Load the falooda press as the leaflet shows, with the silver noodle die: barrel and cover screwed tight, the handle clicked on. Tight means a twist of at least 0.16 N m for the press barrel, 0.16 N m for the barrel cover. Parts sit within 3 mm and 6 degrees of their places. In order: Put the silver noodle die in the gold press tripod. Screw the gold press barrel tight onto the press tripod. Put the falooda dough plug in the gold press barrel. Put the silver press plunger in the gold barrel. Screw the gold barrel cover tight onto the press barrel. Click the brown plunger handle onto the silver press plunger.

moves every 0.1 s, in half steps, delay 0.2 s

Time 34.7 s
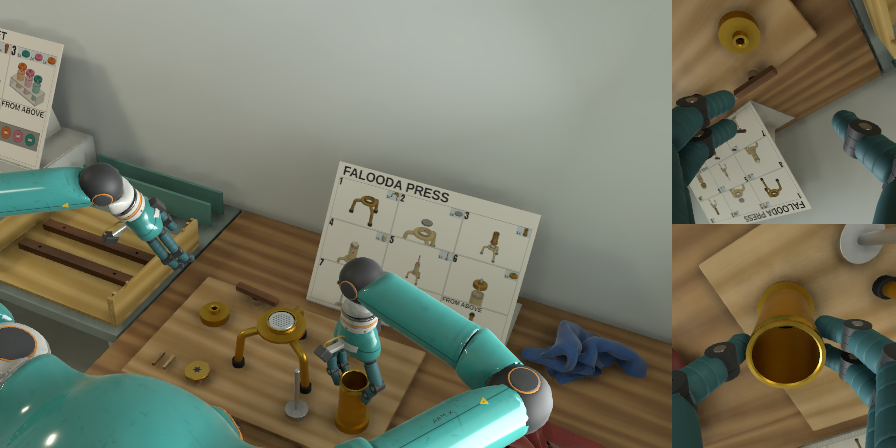C536 R519759490500600500436500577043t500470645i512529646m488530647e571707437 L434736554541582540461475589069t500544645i512457647m488457647e341688503

R500498500t500529489m500476493
R500494500500496500500
R500488500500492500500
R499478502500484500500
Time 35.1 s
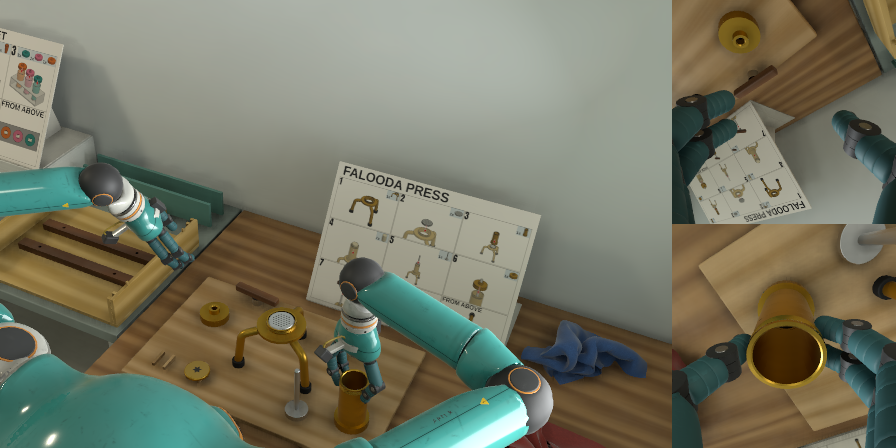C536 R519759490500600500436500577042t500471645i512529646m488530646e571707437 L434736554541582540461475589069t500544645i512457647m488457647e341688503

R499470504500476500500
R494460507500468500500
R492454508500462500500
R488448513500456500500
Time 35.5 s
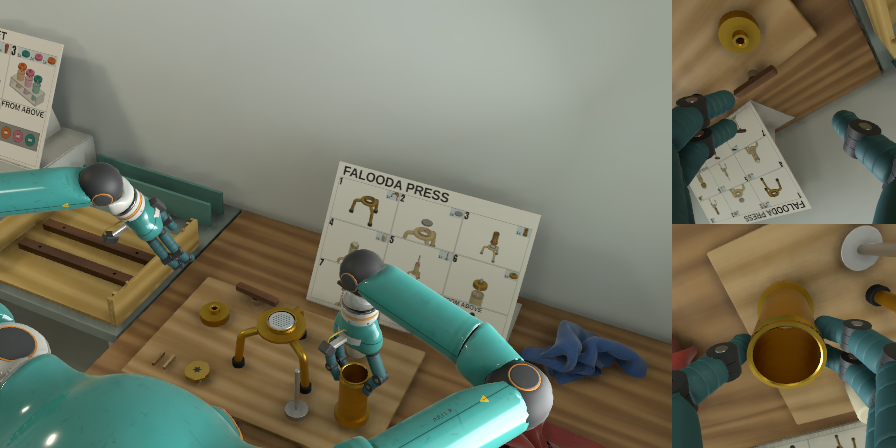C536 R519754491500600500425500566042t500471645i512529646m488530646e570705437 L434735554541582540461475589069t500544645i512457647m488457647e341688503

R484446518499452502500e484472520
R479448523499450502500e478472527
R474452526500448500500e473466528
R470454531500448500500e469460531
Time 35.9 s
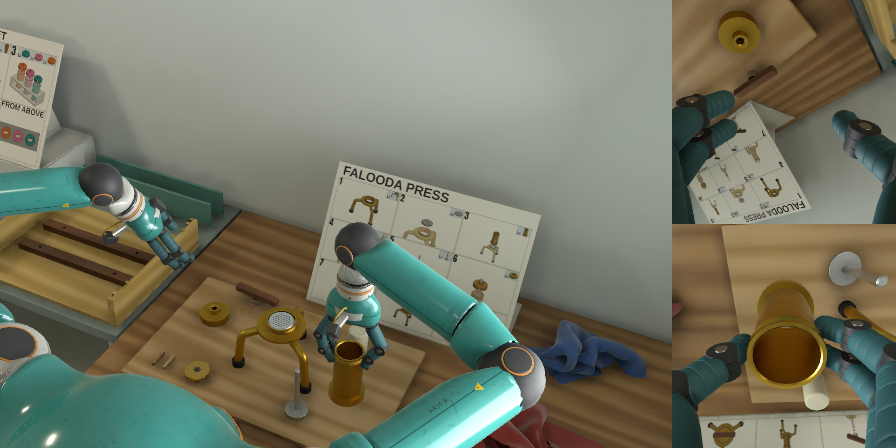C536 R516743494500600500407500537042t500471645i512529646m488530646e568700441 L434736554541582540461475589069t500544645i512457647m488457647e341688503

R467458534502448501500e466466532
R465466536502448501500e463474535
R462466539500448500500e460466532
R461470541500448500500e455470535
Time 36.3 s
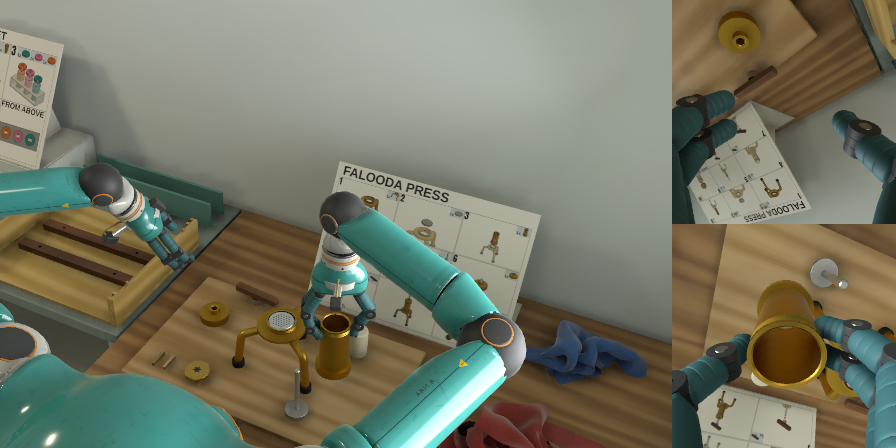C536 R509734501500600500400500498042t500471645i512529646m488530646e561693448 L434736554541582540461475589069t500544645i512457647m488457647e341688503

R459472542502448501500e452482536
R459474542502448501500e451484534
R459472542502446501500e448472529
R459476542500446500500e446474528
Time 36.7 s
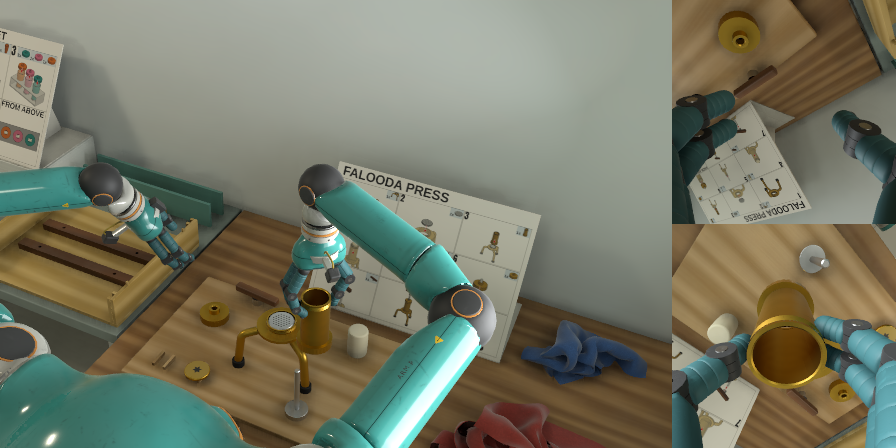C536 R500728510500600500408500460042t500471645i512529646m488530646e551687456 L434735554541582540461475589069t500544645i512457647m488457647e341688503

R459476541500448500500e444484530
R462482537502448501500e449494527
R467488534502448501500e454498522
R473502528500452500500e461504520
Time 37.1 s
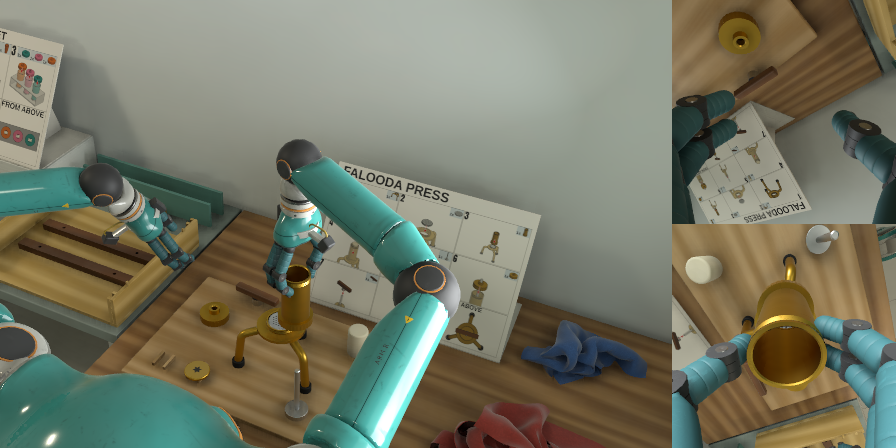C536 R492723519500600500432500427042t500471645i512529646m488530646e539683463 L434736554541582540461475589069t500544645i512457647m488457647e341688503

R479506521502456501500e473506515
R485508515502464501500e486506506
R492514508500472500500
R497514503500482500500
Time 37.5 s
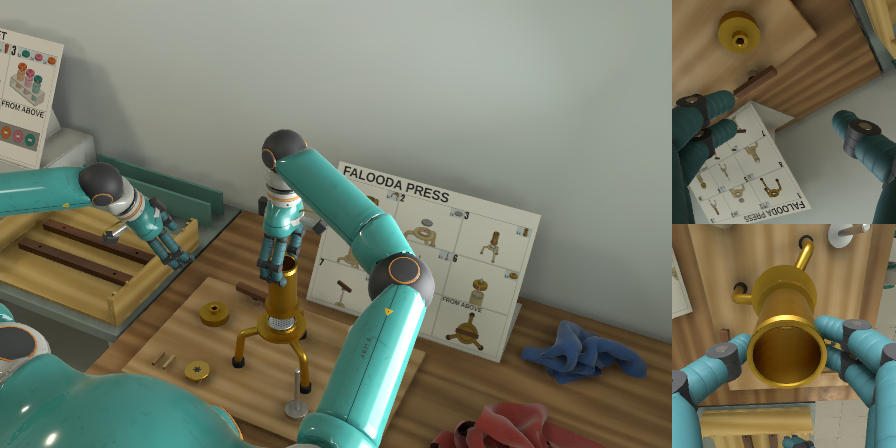C536 R486723525500600500461500408042t500471645i512529646m488530646e531683467 L434735554541582540461475589069t500544645i512457647m488457647e341688503

R499508502502488501500
R500504500
hold
hold
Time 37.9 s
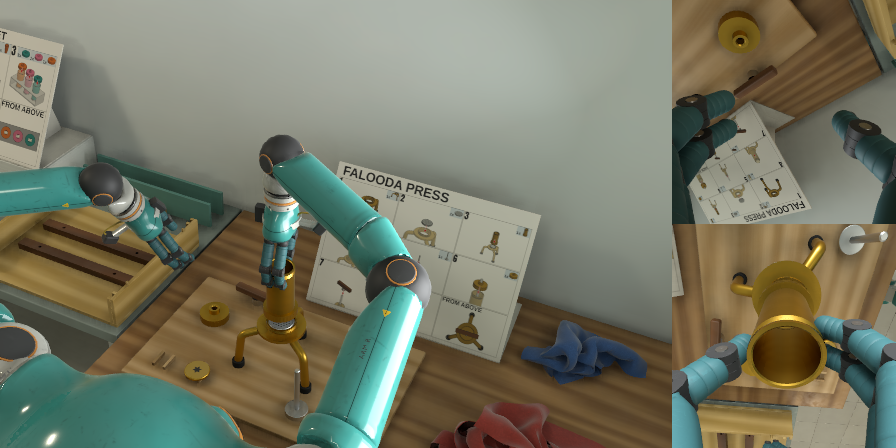C536 R486726526500600500473500404042t500471645i512529646m488530646e530685468 L434736554541582540461475589069t500544645i512457647m488457647e341688503

hold
R501502498
R501506498
R502508499
R502508499
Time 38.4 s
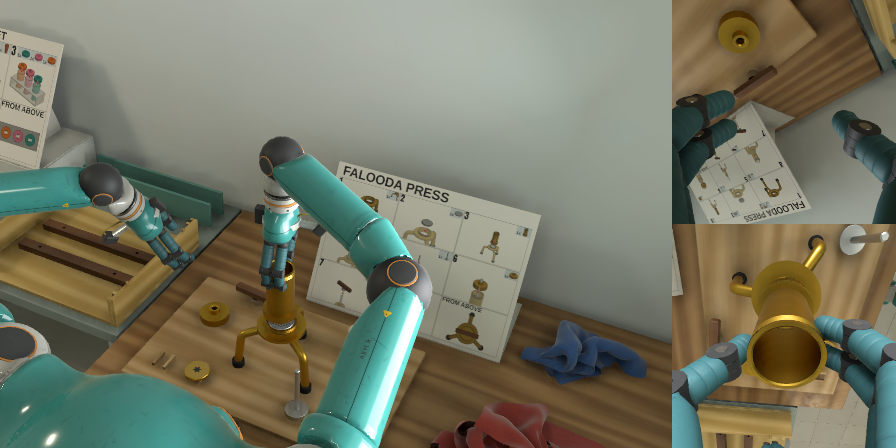C536 R486727526500600500473500404042t500471645i512529646m488530646e530686468 L434736554541582540461475589069t500544645i512457647m488457647e341688503

R501510498
R501510498
R501510498
R500512500
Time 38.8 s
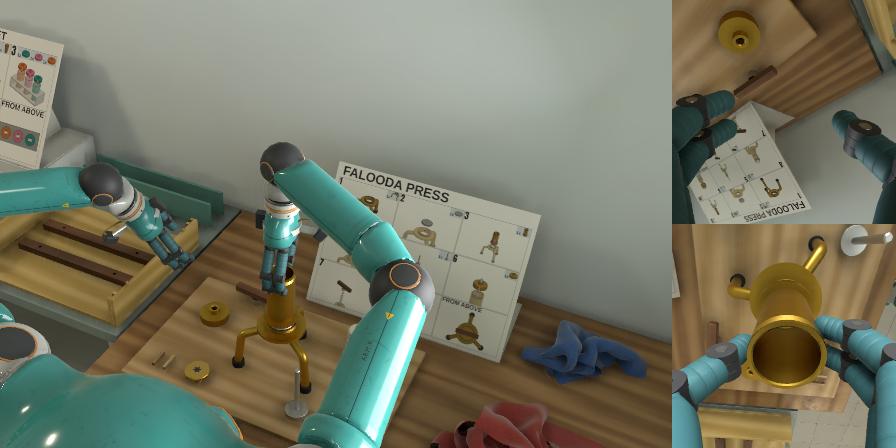C536 R486729525500600500473500404042t500471645i512529646m488530646e531687468 L434736554541582540461475589069t500544645i512457647m488457647e341688503

R500510500
R500508500
R500504500
R500502500
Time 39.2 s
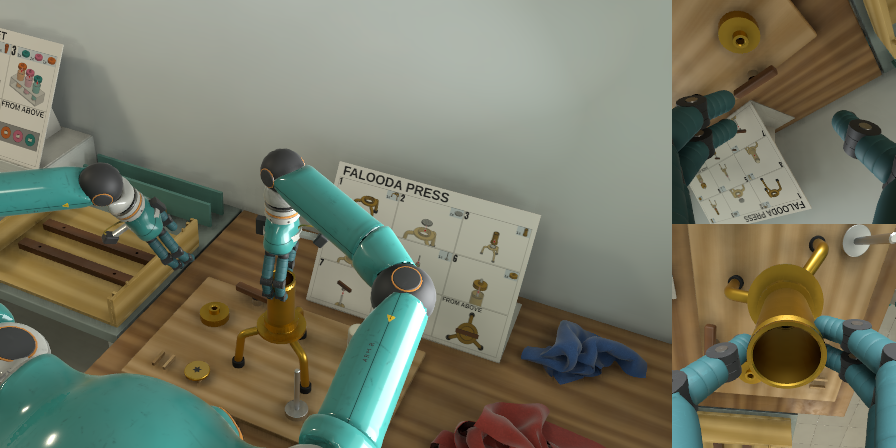C536 R486732525500600500473500404042t500471645i512529646m488530646e532689468 L434736554541582540461475589069t500544645i512457647m488457647e341688503

hold
hold
R498502499500512500500
R498502499500536500500
R498502499500560500500
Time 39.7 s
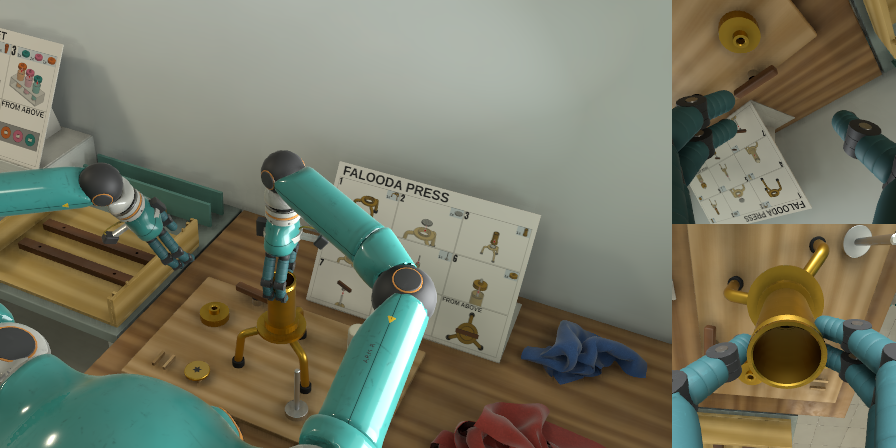C536 R486733525500600501473500404042t500471645i512529646m488530646e532689468 L434736553541582540461475589069t500544645i512457647m488457647e341688503

R499500502500578500500
R499502502500586500500
R499502502500588500500
R499500502500588500500
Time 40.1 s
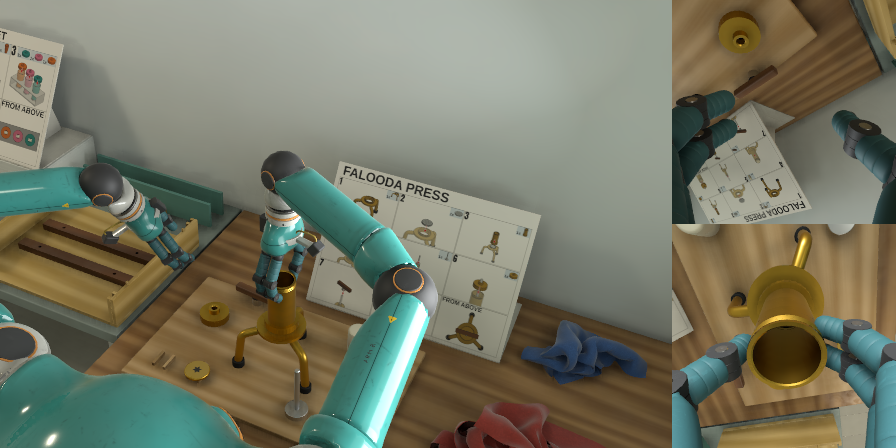C536 R486733525500600501437500422042t500471645i512529646m488530646e532689468 L434736553541582540461475589069t500544645i512457647m488457647e341688503

R499500502500588500500
R499502502500588500500
R499502502500588500500
R501502502500588500500
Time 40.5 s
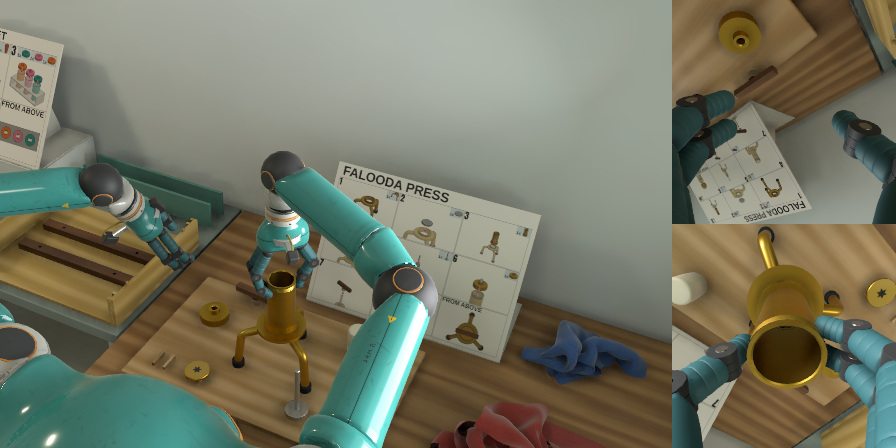C536 R486733525500600501403500476042t500471645i512529646m488530646e532689468 L434736553541582540461475589069t500544645i512457647m488457647e341688503

R501502502500588500500
R501500502500588500500
R501500504500588500500
R501502504500588500500
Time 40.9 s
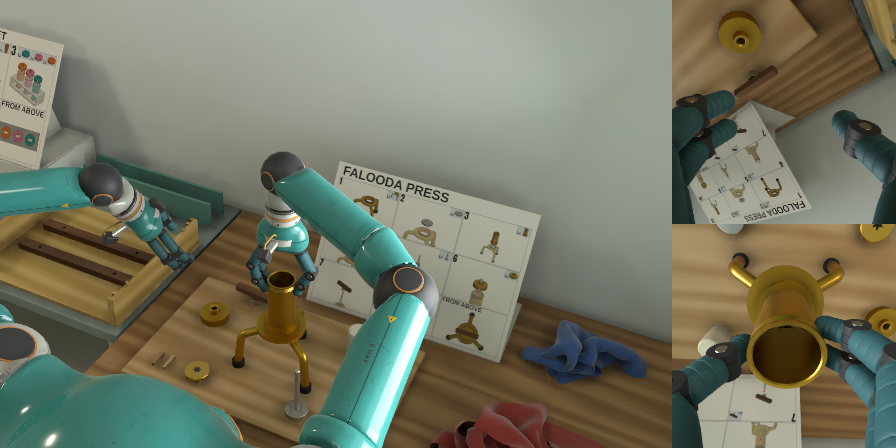C536 R486733525500600500409500540042t500471645i512529646m488530646e533689468 L434735553541582540461475589069t500544645i512457647m488457647e341688503

R501502502500588500500
R503502503500588500500
R503502503500588500500
R503502503500590500500
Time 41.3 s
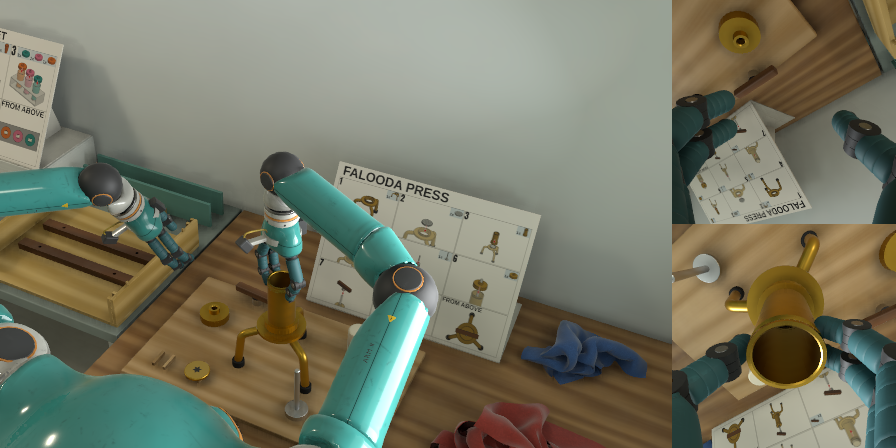C536 R486733524499600500452499588042t500471645i512529646m488530646e533688468 L434735553541582541461475589069t500544645i512457647m488457647e341688503

R503502503498590499500
R503502503498588499500
R503502503501588498500
R504500501501588498500
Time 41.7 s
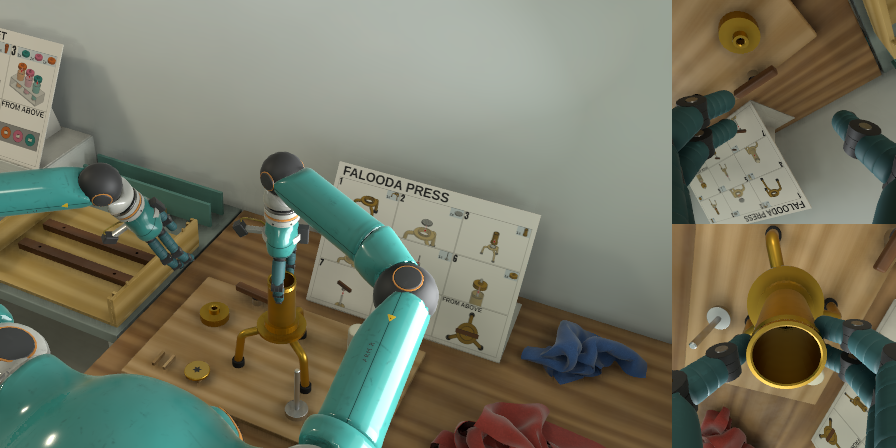C536 R485733525499600500516500599042t500471645i512529646m488530646e533688468 L434736553541582540461475589069t500544645i512457647m488457647e341688503

R504502501498588499500
R504502501498588499500
R504502501498590499500
R504502499500588500500
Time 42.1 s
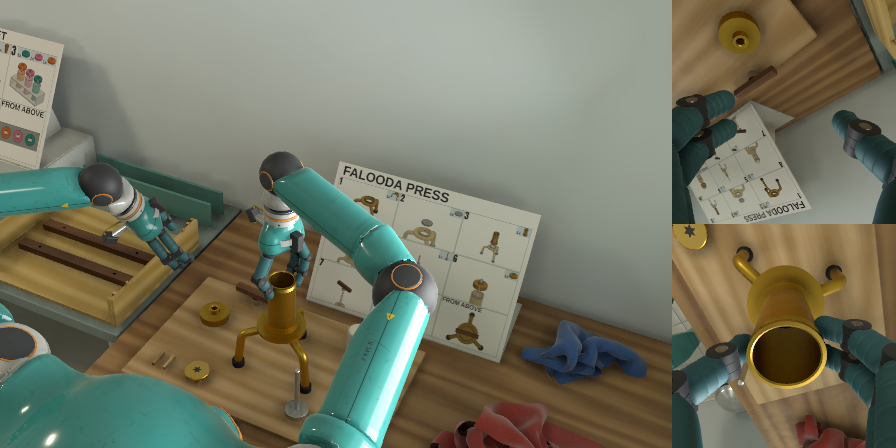C536 R485733525499600500572500569042t500471645i512529646m488530646e532687467 L434736554541582540461476589069t500544645i512457647m488457647e341688503

R504502499501580498500
R502502499498568499500
R502502499498548499500
R502500499500522500500
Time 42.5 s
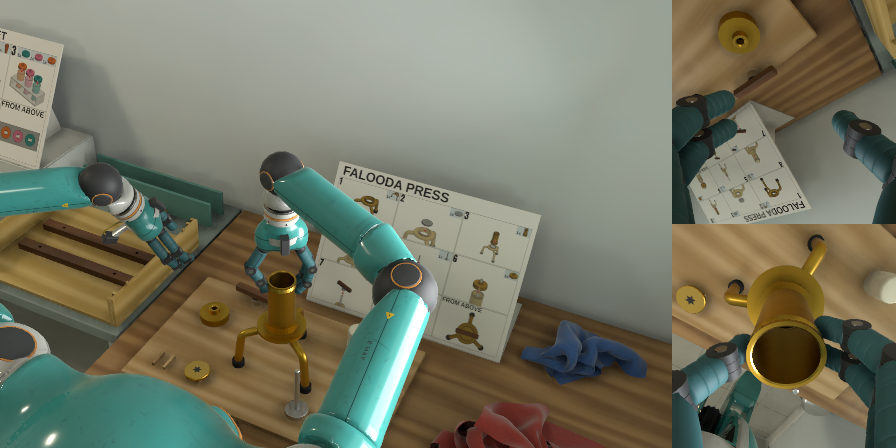C536 R485733525500600501599500513042t500471645i512529646m488530646e532686467 L434736554541582540461475589069t500544645i512457647m488457647e341688503

R502500499500506500500
hold
hold
R502504499t500515496i500489497m500488497
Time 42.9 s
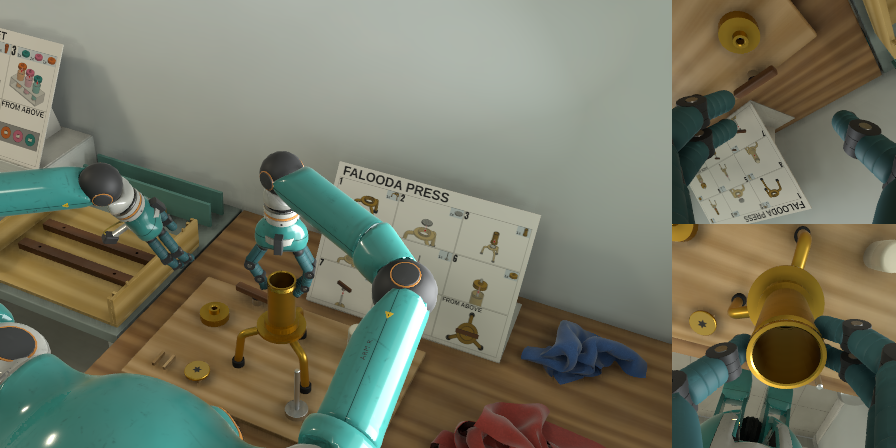C536 R485733525499600501600501491042t500471645i512529646m488530646e532686467 L434736554541582540461476589069t500544645i512457647m488457647e341688503

Rt500499500i500499500m500499500
Rt500499500i500501500m500501500
R502504499498498499500t500498500i500503500m500503500
R501502498t500498500i500504500m500504500
R501502498500494500500t500496500i500506500m500505500
R501500498500474500500t500495500
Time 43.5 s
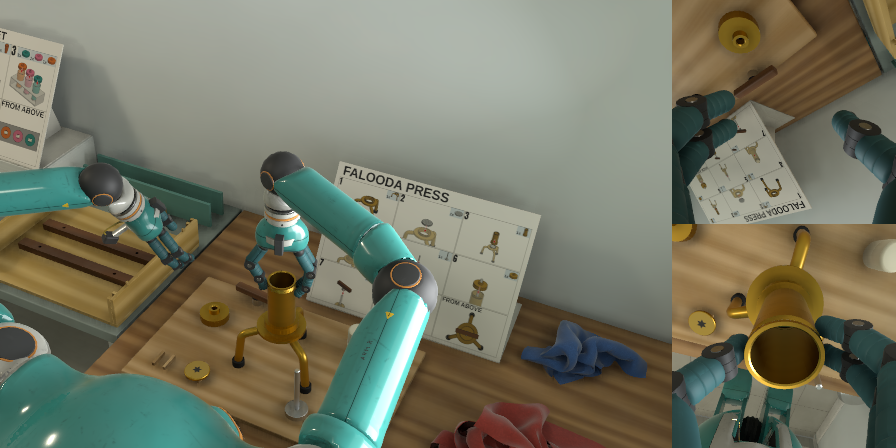C536 R486733525499600500600501491046t500467645i512530646m488531646e532686467 L434736554541582540461475589069t500544645i512457647m488457647e341688503

R500500500500450500500
R500500500500424500500t500498500e500500500
R500500500500406500500
R500500500502400501500
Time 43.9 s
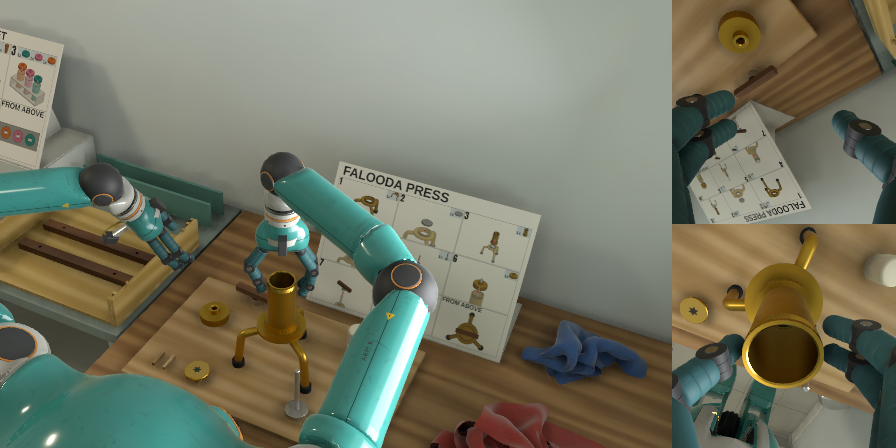C536 R486733525500600500599500511056t500463645i512536646m488536646e532687467 L434736553541582540461475589069t500544645i512457647m488457647e341688503

R500500500502400501500
R502500499500398500500
R500500500500398500500e500502500
R500500500500398500500
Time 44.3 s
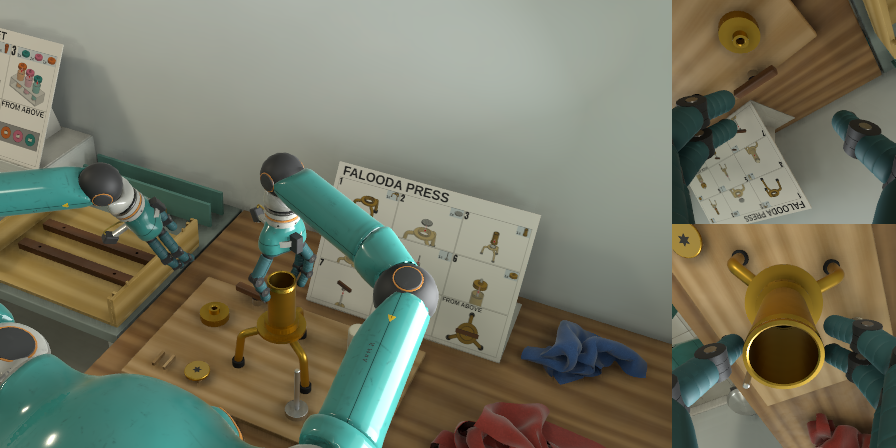C536 R486733525500600501566499575057t500462645i512536646m488536646e533689468 L434736553541582540461475589069t500544645i512457647m488457647e341688503

R500498500500398500500
R502502501500398500500
R502502501500398500500
R500500500500398500500e500500500
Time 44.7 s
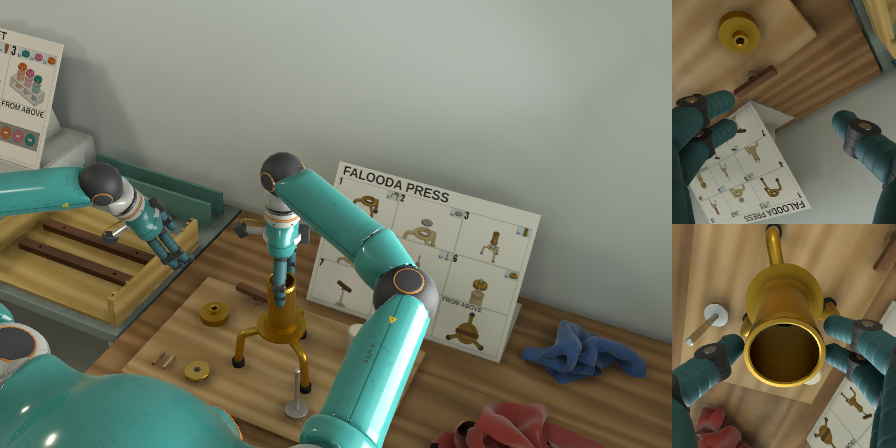C536 R486733525500600501495499600057t500462645i512536646m488536646e533690468 L434736553541582540461475589069t500544645i512457647m488457647e341688503

R500498500500398500500
R502498501500398500500
R499500502500398500500
R499500502500398500500
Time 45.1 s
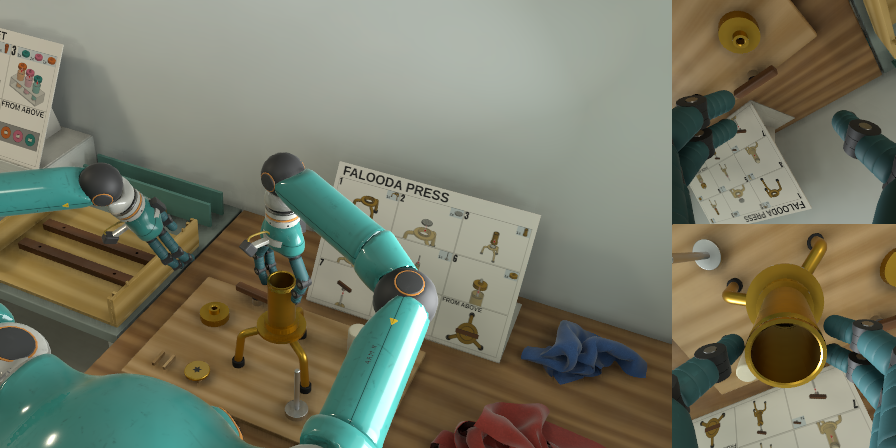C536 R486733525500600501427499568057t500462645i512536646m488536646e533691468 L434736554541582540461475589069t500544645i512457647m488457647e341688503

R500502500500398500500e500500500
R500502500500398500500
R500500500500398500500
R500500500500398500500
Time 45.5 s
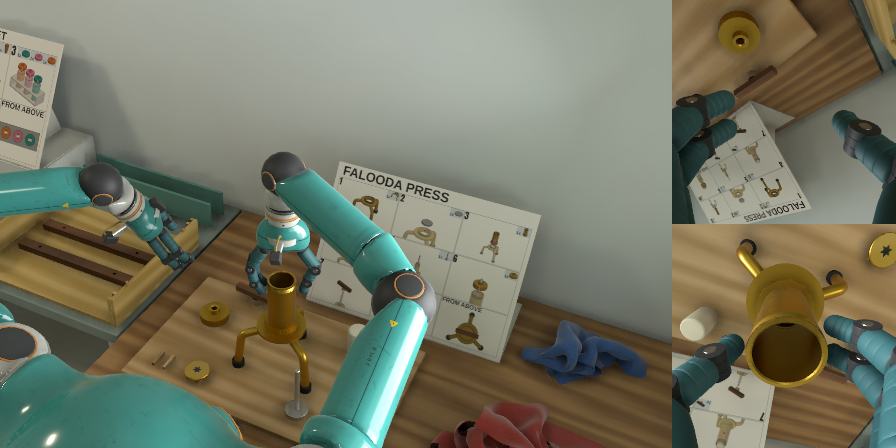C536 R486734525500600500400500498057t500462645i512536646m488536646e532692469 L434736554541582540461475589069t500544645i512457647m488457647e341688503

R499500502500402500500t500504500i500496500m500496500
R500500500500418500500t500507501i500494501m500494501e500498500
R500500500500438500500t500508499i500494499m500494499
R500498500502466501500t500502500i500498500m500497500
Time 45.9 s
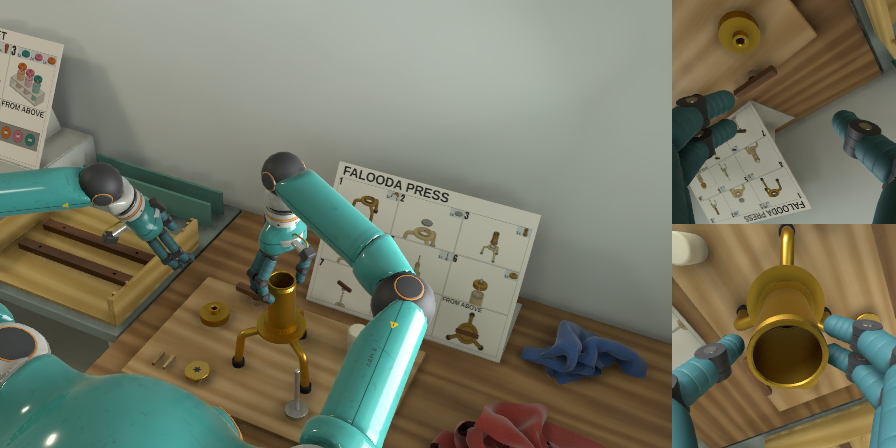C536 R486734525500600500429500430056t500463645i512535646m488536646e532694469 L434736554541582540461475589069t500544645i512457647m488457647e341688503

R500500500500488500500t500501500
Rt500513497i500490498m500490498
R500500500500500500500t500525492i500481495m500481495
Rt500530488i500476493m500475492
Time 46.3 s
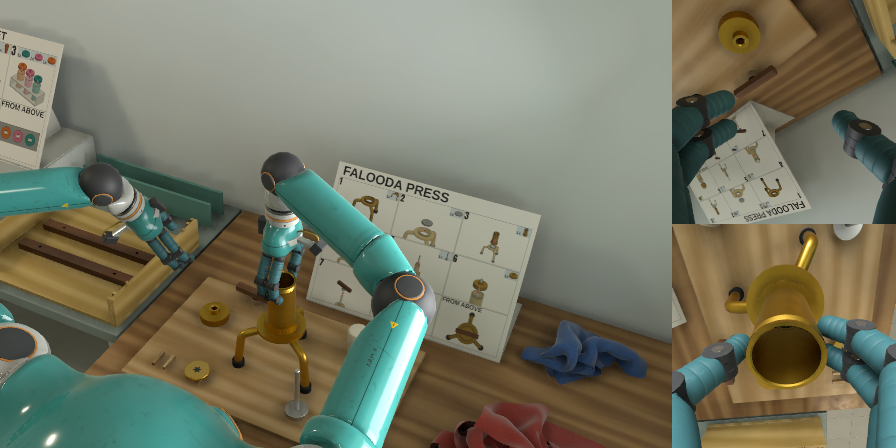C536 R486733525500600500453500412047t500468645i512532646m488532647e532693469 L434735553541582540461475589069t500544645i512457647m488457647e341688503

R500500500500504500500m500476493
R500500500500524500500t500530488i500476493m500475492
R500500500500550500500t500529489m500475493
R500500500500576500500
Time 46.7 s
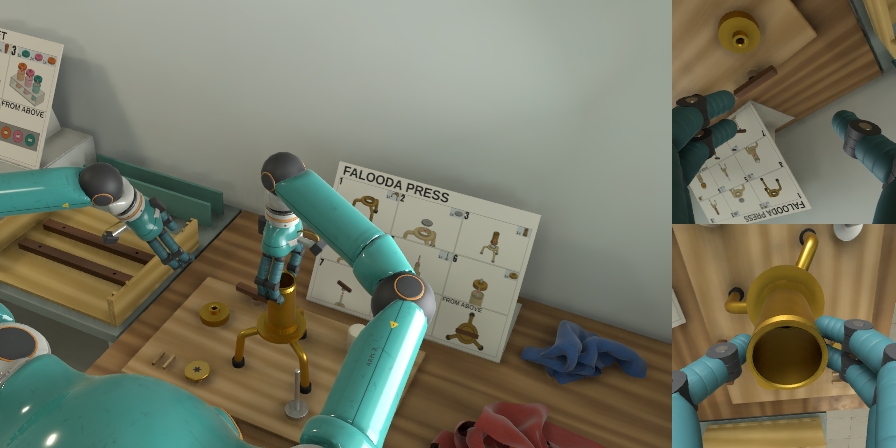C536 R486734525500600500452500412042t500471644i512529646m488530646e532693469 L434736554541582540461475589069t500544645i512457647m488457647e341688503

R500500500500592500500
R500502500500598500500e501492496
R500502500500600500500
R500502500500602500500
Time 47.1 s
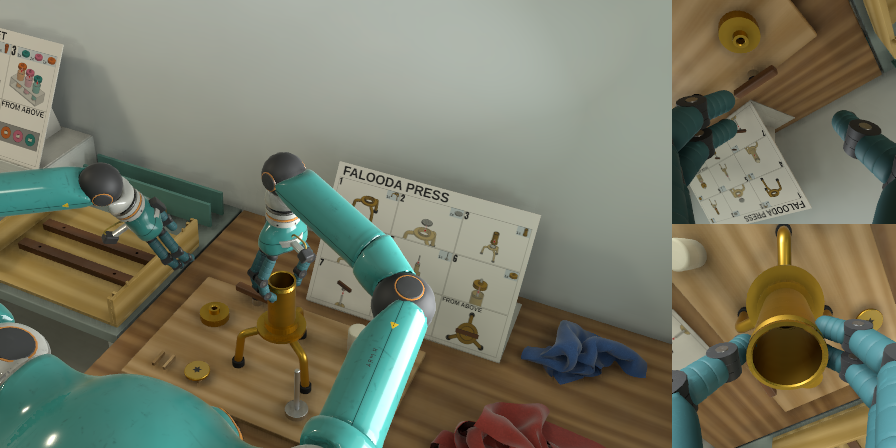C536 R486734525500600500415500448042t500471644i512529646m488530646e532694469 L434735553541582540461475589069t500544645i512457647m488457647e341688503

R499502502500602500500
R499502502500602500500
R501502502500600500500e502490499
R501502502498600499500
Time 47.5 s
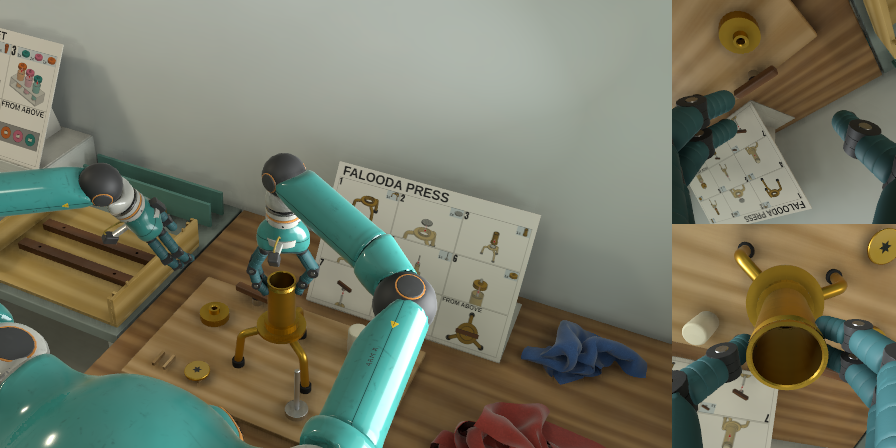C536 R486734525499600500402499521041t500471644i512529646m488530646e533693468 L434736553541582540461475589069t500544645i512457647m488457647e341688503

R501502502498602499500
R501502502501602498500
R501502502501602498500
R503502503500602500500e501490498
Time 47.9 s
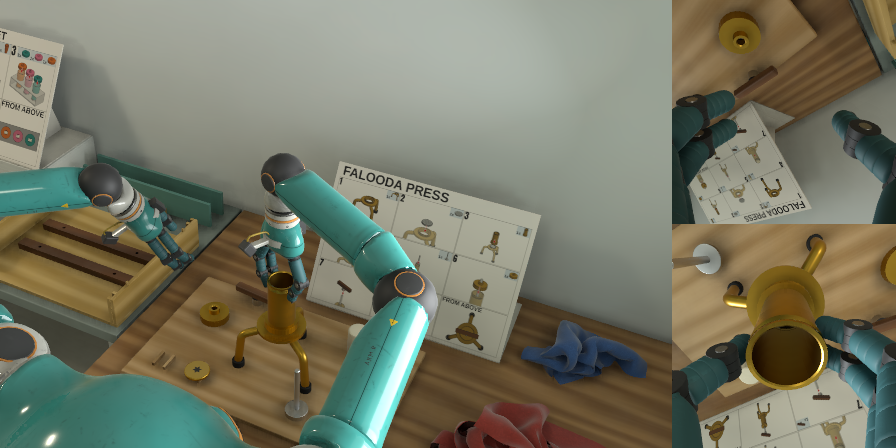C536 R486734525499600500444500583041t500471644i512529646m488530646e533691468 L434736553541582540461475589069t500544645i512457647m488457647e341688503

R503502503500600500500
R503502503498602499500
R503502503498602499500
R504502501500602500500
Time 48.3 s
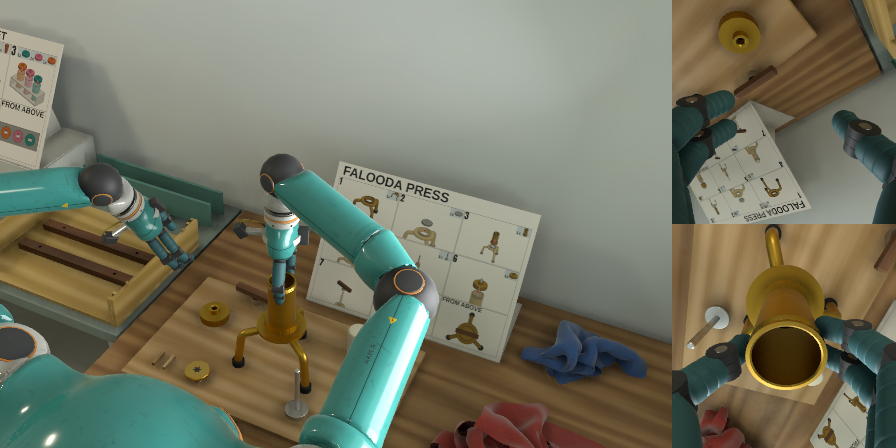C536 R486734525500600501516499599041t500471645i512529646m488530646e533690468 L434735553541582541461475589069t500544645i512457647m488457647e341688503

R504502501500600500500e501488496
R504502501498602499500
R504502501498598499500
R504502501498582499500
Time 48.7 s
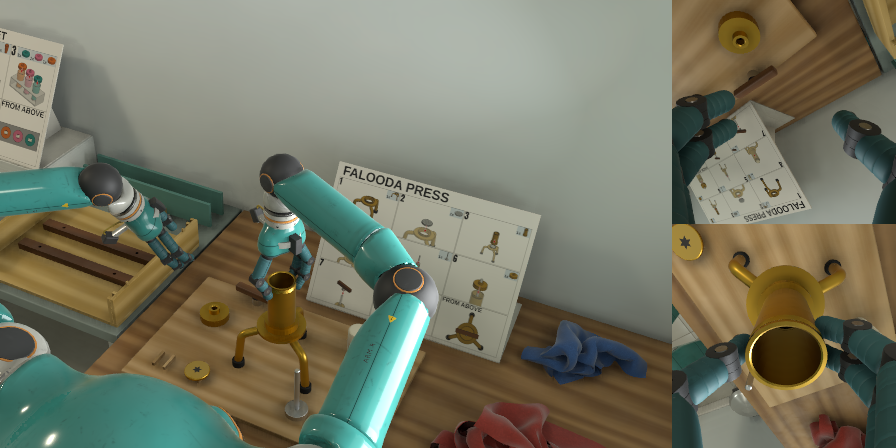C536 R485734525499600501580500560041t500471645i512529646m488529646e533688468 L434736554541582540461475589069t500544645i512457647m488457647e341688503

R504502499500562500500
R504502499500534500500
hold
hold
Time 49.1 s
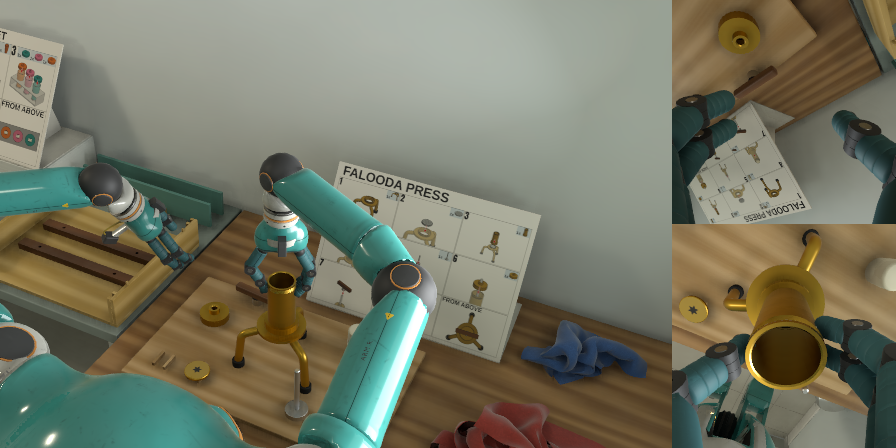C536 R485734525500600501600500503041t500471645i512529646m488529646e532687467 L434736554541582540461476589069t500544645i512457647m488457647e341688503

R500500500500500500500i500478494m500477493
hold
hold
hold
R502502499t500525491i500481495m500480494
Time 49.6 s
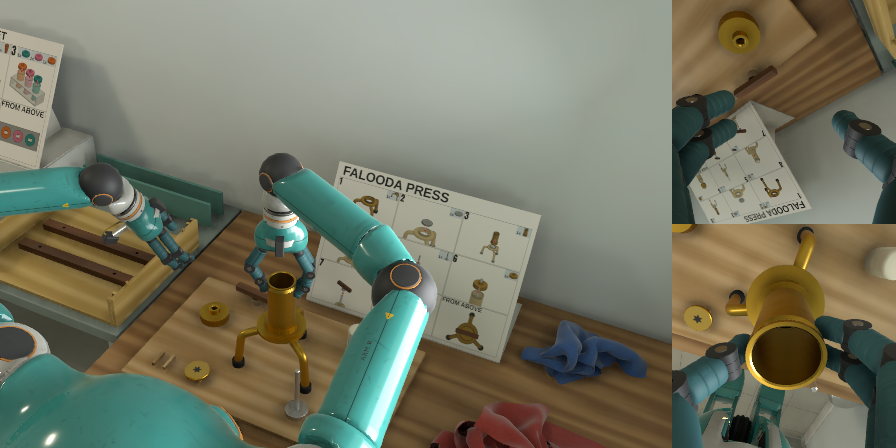C536 R485734525500600501600500498042t500471645i512529646m488530646e532687467 L434736554541582540461475589069t500544645i512457647m488457647e341688503

R504502499t500511497i500492498m500491498
R504502499500498500500t500499500i500501500m500501500
Rt500498500i500502500m500502500
Rt500498500i500503500m500503500
R500502500498494499500t500498500i500504500m500504500
R500500500500474500500t500496500i500505500m500505500
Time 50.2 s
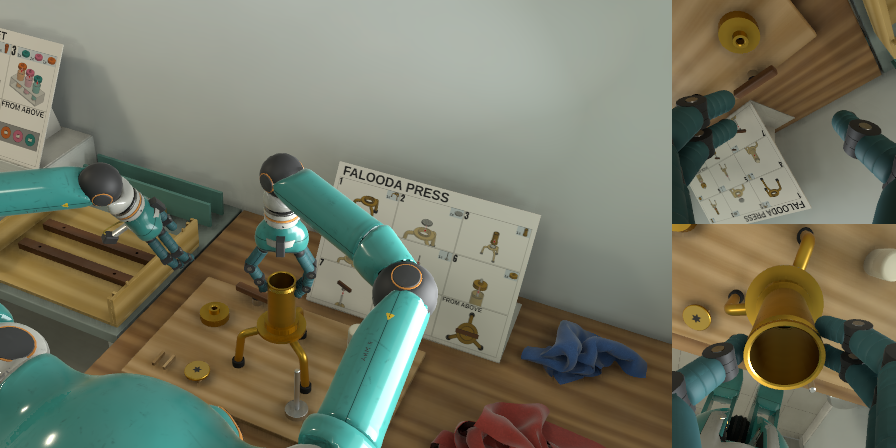C536 R486734525500600501600500499046t500467645i512530646m488531646e532687467 L434736554541582540461475589069t500544645i512457647m488457647e341688503

R500500500500448500500t500496500
R500498500500422500500
R500498500499404502500t500499501i500502501
R500500500499394502500e502504501
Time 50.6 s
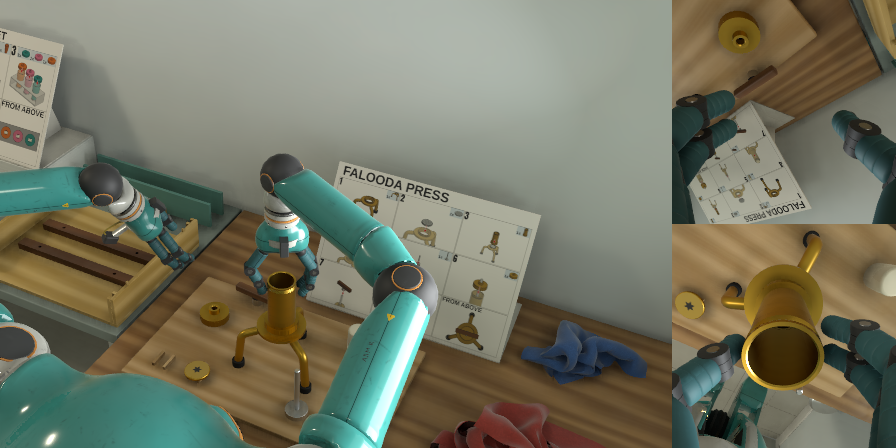C536 R486734525500600501598500519054t500464645i512535646m488535646e532688468 L434736554541582540461475589069t500544645i512457647m488457647e341688503

R500500500500392500500
R500498500502392501500
R500498500502394501500
R502500499500394500500e500504500
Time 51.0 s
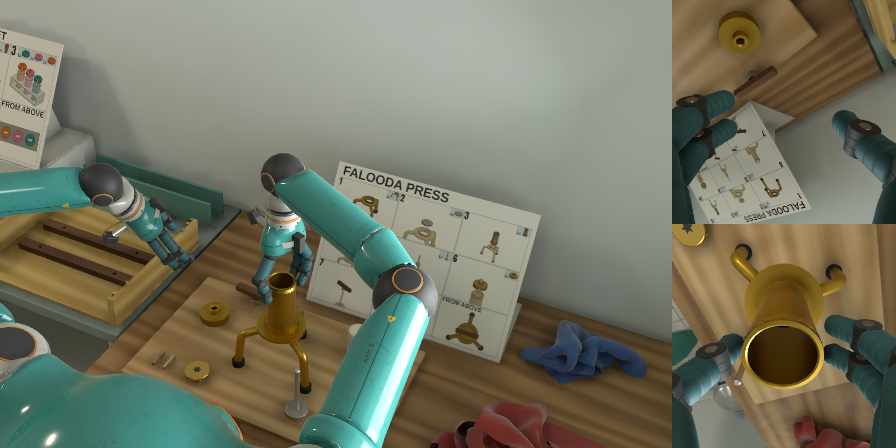C536 R486734525500600500557500582057t500463646i512537647m488536646e532689468 L434736554541582540461476589069t500544645i512457647m488457647e341688503

R500500500500394500500
R500500500500392500500
R502502501500392500500
R501500502500392500500e500500500
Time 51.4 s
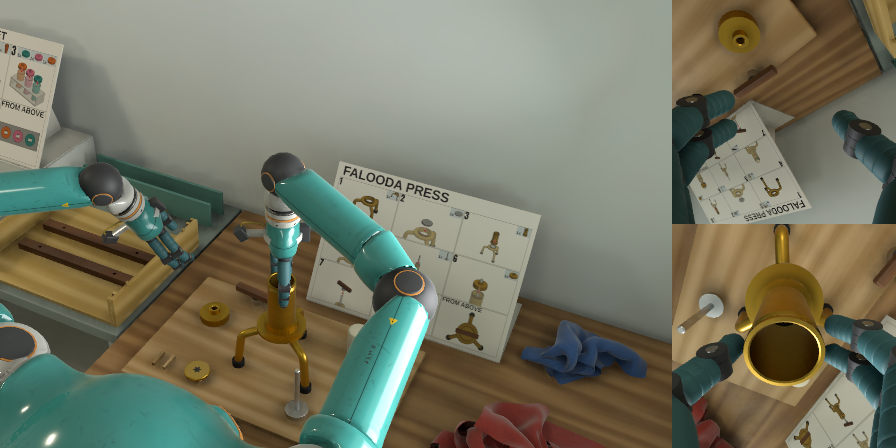C536 R486733525499600501481499598057t500463646i512537647m488536646e533691468 L434735554541582541461475589069t500544645i512457647m488457647e341688503

R499500502500394500500
R500498500500394500500
R500498500500394500500
R499500502500392500500
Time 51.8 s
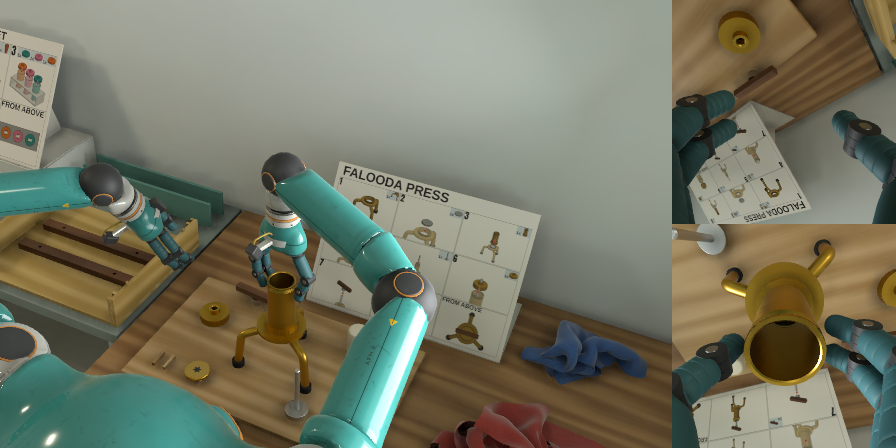C536 R486734525500600500415500553057t500463646i512537647m488536646e532692468 L434736554541582540461476589069t500544645i512457647m488457647e341688503

R499500502502392501500e500500500
R500500500502394501500
R500498500500394500500
R498500499500392500500
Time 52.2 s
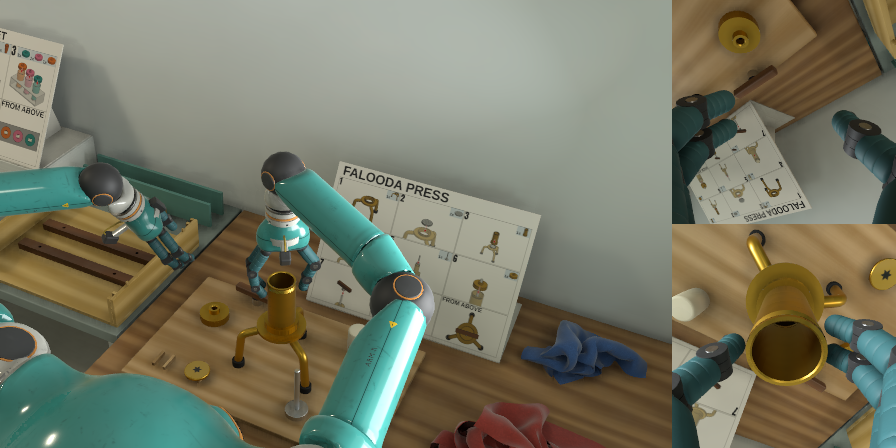C536 R486734526500600500403500476057t500463646i512537647m488536646e532693469 L434736554541582540461475589069t500544645i512457647m488457647e341688503

R498498501500396500500t500505500i500496500m500496501e498498501
R499500502500414500500i500489500m500490501
R502500501500438500500t500505500i500495500m500495500e501490498
R500500500500466500500t500506500i500499500m500499500
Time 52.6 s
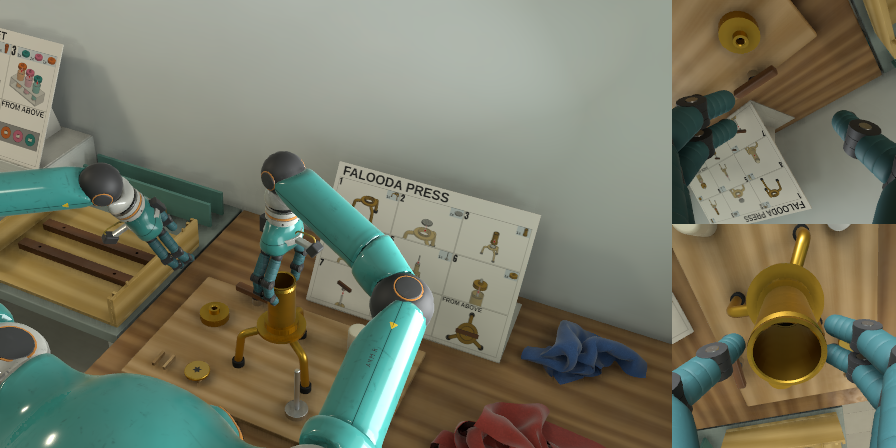C536 R486733525500600500450500414055t500464646i512536647m488536646e532694469 L434736554541582540461476589069t500544645i512457647m488457647e341688503

Rt500506499e501484496
R502502501500498500500t500508498i500492498m500491498
Rt500519494i500481495m500481495
R500498500500498500500t500528489i500473492m500473492
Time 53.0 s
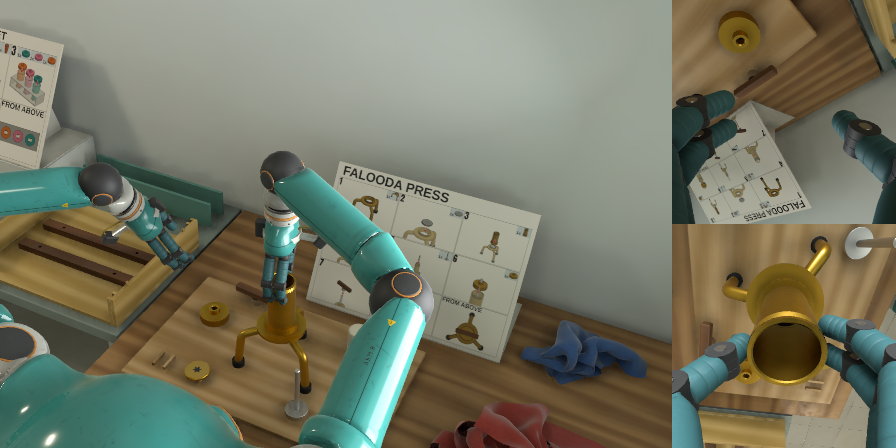C536 R486733526500600500477500403046t500470646i512533647m488532647e532691469 L434736553541582540461475589069t500544645i512457647m488457647e341688503

R502498501500502500500t500529488
R502498501500524500500t500528489
R502500501500552500500t500527490i500477493m500476493
R502500501500580500500t500526490
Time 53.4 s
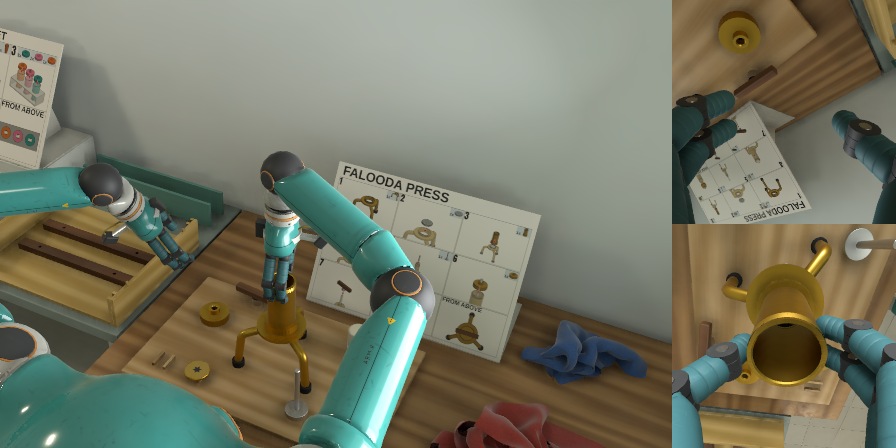C536 R486733525500600500478500403042t500471645i512530646m488530646e532691469 L434736553541582540461475589069t500544645i512457647m488457647e341688503

R502500501500600500500t500525491i500478494m500477494
R500500500500608500500e501490496
R500502500500610500500
R500502500501610498500t500524491i500479494
